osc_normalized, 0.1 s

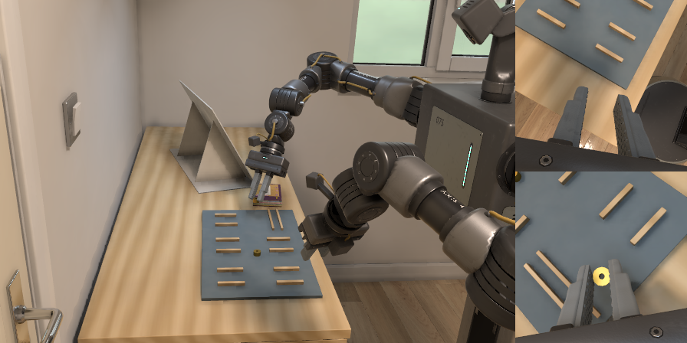R 520 -278 886, 36 45 -82, 78 -63 -1, 17. L 482 179 977, 14 -55 -82, -97 -26 1, 28. Base. Camera 747 1015 1483, -16 -92 -37, -99 16 4

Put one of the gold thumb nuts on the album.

[-0.041, -0.117, -0.003, 0.005, 0.005, -0.034, 0.75, 0.000, 0.000, 0.000, 0.000, 0.000, 0.000, 0.50, 0.000, 0.000, 0.000]
